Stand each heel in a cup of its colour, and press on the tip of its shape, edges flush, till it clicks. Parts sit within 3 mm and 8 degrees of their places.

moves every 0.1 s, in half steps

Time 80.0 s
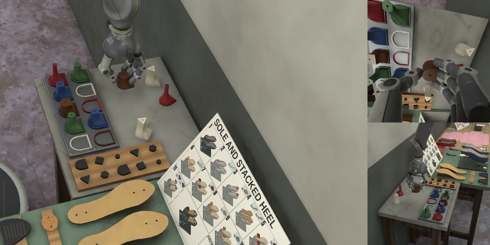C548 R491832583504600502589495545030t500474676i530519677m500527678r470519677e431682593

R472504399499504502500t500508498i500499500
R473508398499504502500r500498500e515488439
R471512397500506500500e516494436
R472518399500506500500
R473524404500506500500t500507498m500490497r500501500
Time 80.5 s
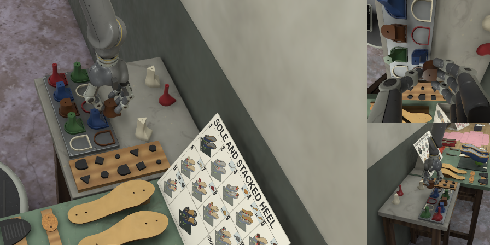C548 R484835555504600502591495541030t500474676i530518677m500527678r470517677e436679574

R477532414500506500500t500506498i500501500
R482538431500504500500
R489534457497504501500
R495524481m500489497
R498512495
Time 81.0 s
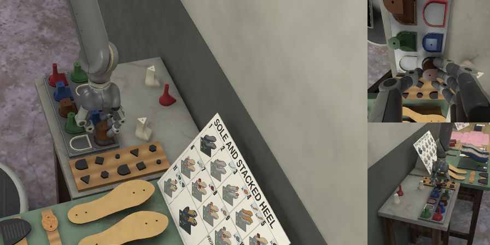C548 R480844542503600501593496538030t500474676i530519677m500528678r470519677e440685561

hold
R501498498501500498500
R500498500
hold
R499500502
hold
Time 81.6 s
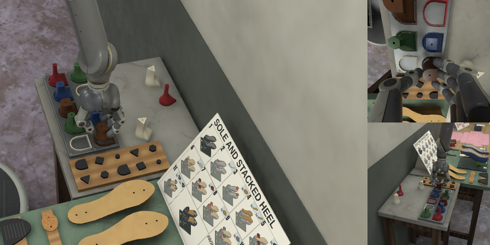C548 R480844542504600502592495538030t500474676i530519677m500528678r470519677e440685560

hold
R500504500500502500500
R501512503500504500500
R501516503
R502518501
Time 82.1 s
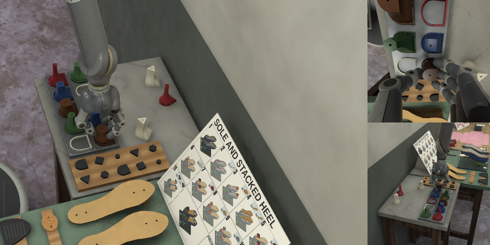C548 R480847542504600502593496536030t500474676i530519677m500528678r470519677e441687560

R500516500
R500510500
R500504500
hold
Rt500508498i500499500m500488497r500499500
hold
Rt500506499m500491498
Rt500502499i500501500m500497499r500501500
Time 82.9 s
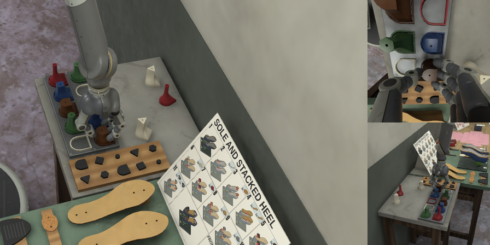C548 R480848542504600502593495536032t500473676i530519677m500528678r470518677e442689559

R500500500t500499500m500501500
Rt500498500i500503500m500502500r500503500
R500496500t500497500i500504500m500503500r500504500
R500482500t500495500i500505500m500504500r500505500
R501466498500498500500t500488500i500515501m500511500r500515501
R503464486499488502500t500484500i500520501m500514500r500520501
R504470474499476502500t500487500m500510500
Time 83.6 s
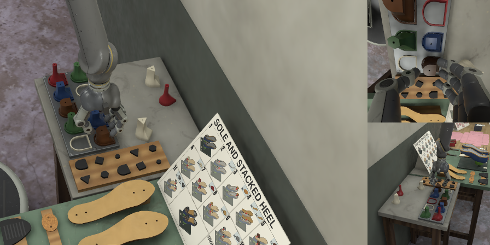C548 R480843541504600501592496540051t500463676i530532678m500538679r470531678e440684559

R508480469499468502500
R506488472499468504500i500505500r500505500
R503494486499480502500
hold
hold
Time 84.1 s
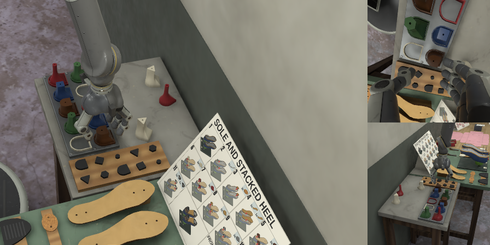C548 R481839536502600502581497559064t500456676i530542678m500542678r470542678e439682555

Rt500499500r500501501
Rt500492502i500513502m500507501r500513503
R500500500t500477504i500538501m500522503r500538501
Rt500461502i500557495m500538502r500557494
Rt500459499i500561484m500539499r500566479
Rt500472497i500547479m500527497
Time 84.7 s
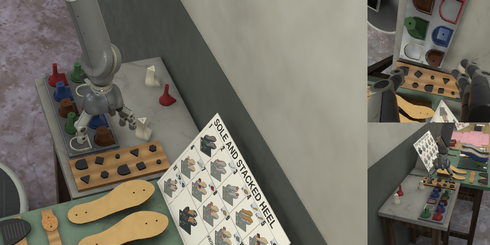C548 R481839536502600502581497558130t500424680i530596675m500576681r470596675e439682555

Rt500487497i500524486m500514497r500524486
Rt500492497i500514489m500506498r500511492
Rt500495498i500507494r500506495
R501500498t500500498m500497499
R501498492500496500500t500511500m500488500
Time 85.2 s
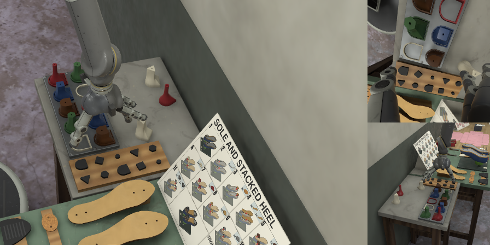C548 R481839535502600502581497558152t500408676i530624657m500590678r470623658e439682555

R501498485499494502500
R503502482499494502500t500510499m500489499
R505506481500494500500t500508499m500489499
R506508479500494500500t500507499m500489500e504510489
R502510477500492500500t500506499m500488500e504512489
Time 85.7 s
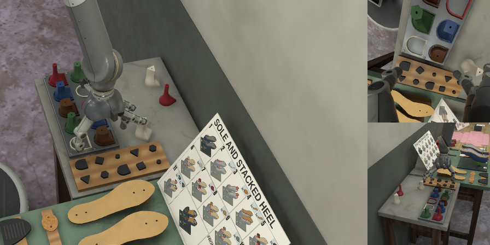C548 R482840531502600502578498562127t500422676i530624657m500572678r470622659e440684552

R503510480500492500500t500507499m500487500
R504508478500494500500t500507500m500488500
R503508480500494500500t500508500m500488500
R503510480500492500500t500509500m500487500
R503510480498492499500t500509500m500488497
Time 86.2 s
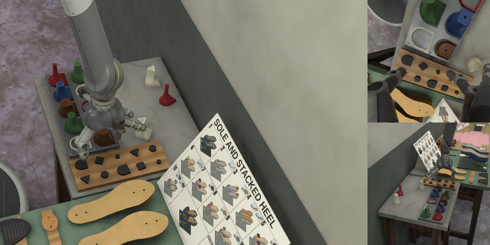C548 R483843525501600502573498568100t500432676i530625657m500555678r470622659e441687547

R504510478498494499500t500510500m500488491
R504510478500494500500t500510500m500487485
R503510480500492500500t500510500m500488485
R503510480500492500500t500510500m500489490
R503510480499494502500t500510497m500490496
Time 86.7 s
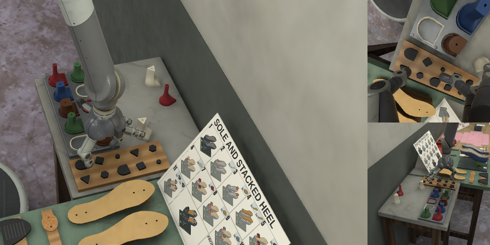C548 R484846519501600501568499574064t500446676i530625657m500533661r470622659e441691543

R503510480499494502500t500512491m500494499
R503512480498492499500t500512487m500495500
R503512480498492499500t500512485m500495500
R503510480500494500500t500511489m500495500
R503510480500494500500t500509494
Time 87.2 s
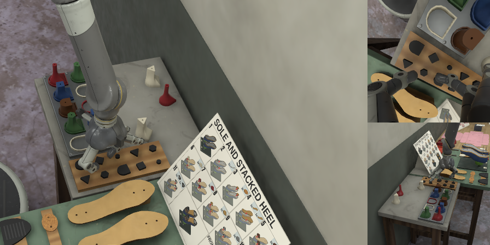C548 R485849513500600501563500578036t500464660i530625657m500524660r470622659e442695539

R503510480500492500500t500507498
R503510482500494500500t500505500
R503508486500496500500t500506501
R503504493t500503500m500498499r500502498
Rt500504498i500496504m500494497r500499500
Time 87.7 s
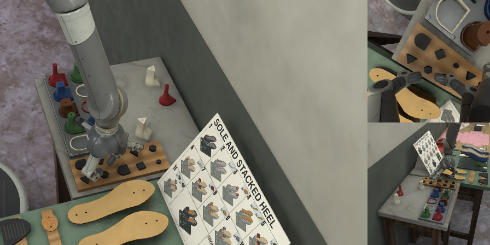C548 R486851509500600501559500581026t500472658i530625657m500522660r470622659e442698536

Rt500500499i500501500m500499499r500502498
Rt500503499i500497503m500496499r500501499
Rt500501501i500501499m500504502r500505496
Ri500501499r500505496
hold
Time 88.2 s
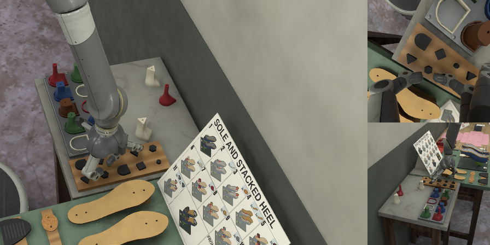C548 R486851509500600501559500581022t500475658i530623659m500520660r470622659e442698536

hold
R500516500t500502500m500498500
R500532500t500503499i500499500m500495498r500499500
R500532500t500502499i500502498m500498499r500502498
R503522499t500504499i500499500m500495498r500499500
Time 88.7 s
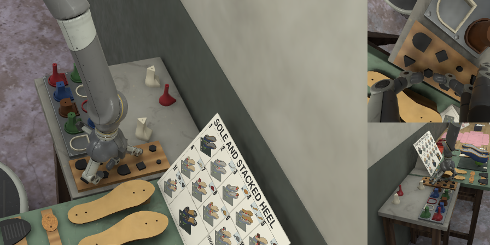C548 R486856509500600501559500581019t500477657i530621660m500519659r470621660e443702535

R500512500t500500501i500505496m500501501r500503497
Rt500500501i500503497r500504497
Ri500503497r500504496
R499504502497500501500i500505496m500502501r500504496
Ri500503497r500503496
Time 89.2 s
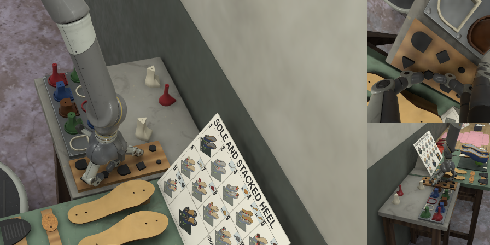C548 R486858509500600501559499581019t500478658i530619662m500520660r470624657e444703534

Ri500506494r500502498
Rt500501500m500499500r500501500
Ri500505495r500499501
Rt500503499i500504497m500496498r500497503
Rt500505498i500499500m500493497r500493506
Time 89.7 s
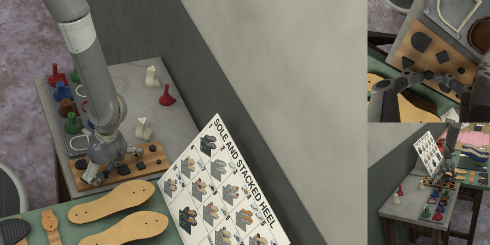C548 R486858509500600500559500581018t500478658i530620662m500519660r470625657e444704535

Rt500503499i500497502m500496498r500493506
R500498500i500495504m500497499r500493506
R498496499t500503499i500492506m500497499r500492506
R498490499i500492506m500496499r500492506
R498482499t500504498i500493505m500495498r500492506
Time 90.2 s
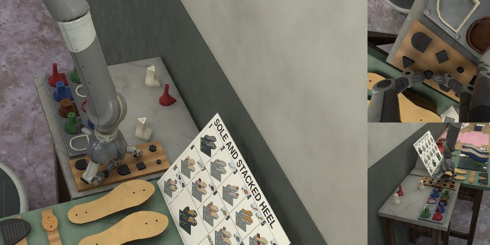C548 R486857509500600500559500581014t500480658i530612667m500517659r470617663e443702535

R495468507500504500500t500505498i500493504m500494498r500492506
R488454519500508500500i500494504m500493497r500492505
R472448541500516500500i500493504r500492505
R453450566500524500500i500493504r500492505e486436554
R446458580499528502500t500505497i500495503r500492505
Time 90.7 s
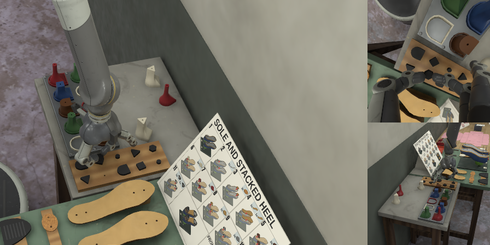C548 R480845518501600500568499573014t500480658i530603673m500518660r470606670e440688542

R444464585499528502500i500496502r500492504
R442468585501528503500i500497501r500492504
R440472584502528501500
R443476581500528500500i500497501r500496502
R448478574499528502500i500496501
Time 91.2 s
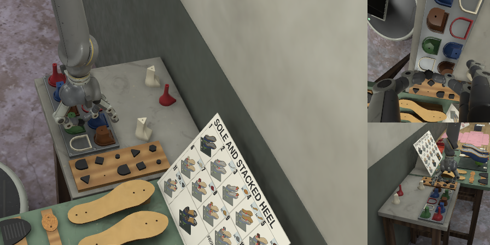C548 R464836541501600500586499551014t500480658i530598675m500518660r470596676e434674557

R461484556501524503500
R476492534501516503500
R487496517502510501500
R495498509
hold
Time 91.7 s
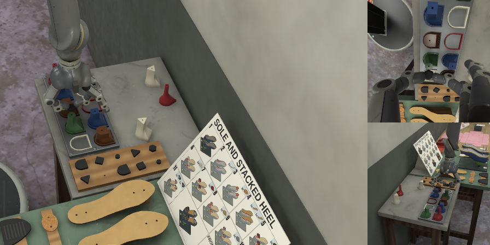C548 R457834550501600500593499538014t500480658i530594676m500518660r470595676e431670564

R500500500499500502500
hold
hold
hold
R499510502
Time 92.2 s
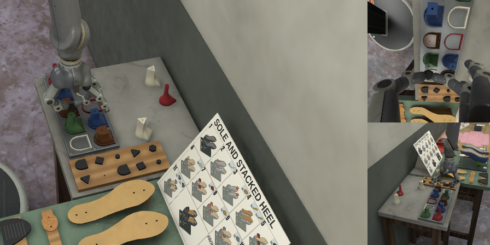C548 R457834550500600500593500538014t500480658i530594676m500518660r470595676e431670565

R498520506501502498500
R498522506
R497518503
R498514499
R500512500
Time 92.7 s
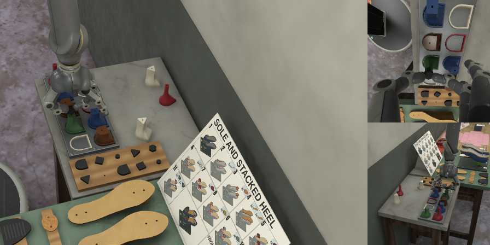C548 R457839551500600500593500537014t500480658i530594676m500518660r470595676e434674562

R502510501
R500510500
hold
hold
hold
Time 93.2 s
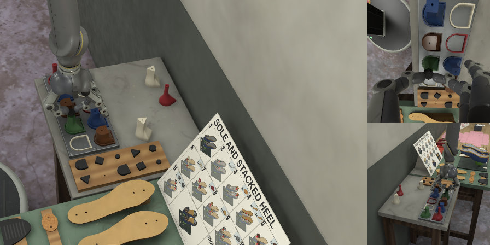C548 R457841551501600500593499537014t500480657i530594676m500518660r470595676e435675561

R500512500
R500520500
R500524500
R500524500
R498520499
